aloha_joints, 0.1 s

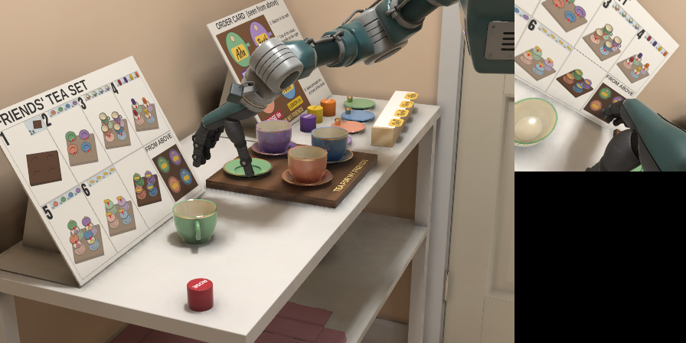R joints 41 42 -66 113 17 -89 84, 507 -130 881, 0 0 -100, 93 -37 0, 94, tips 15 -8 124, 21 101 125, 4 101 125, -13 101 122, -28 101 104. Torso joints 767. Base. Camera 206 1291 1433, 15 -92 -36, -99 -16 -2
[0.717, 0.729, -1.146, 1.977, 0.291, -1.561, 1.463, 0.98, 0.015, -0.008, 0.124, 0.021, 0.101, 0.125, 0.004, 0.101, 0.125, -0.013, 0.101, 0.122, -0.028, 0.101, 0.104, 0.767, 0.000, 0.000, 0.000]

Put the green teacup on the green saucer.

[0.734, 0.529, -1.152, 1.874, 0.225, -1.733, 1.569, 0.98, 0.015, -0.008, 0.124, 0.021, 0.101, 0.125, 0.004, 0.102, 0.125, -0.013, 0.102, 0.122, -0.028, 0.101, 0.105, 0.767, 0.000, 0.000, 0.000]
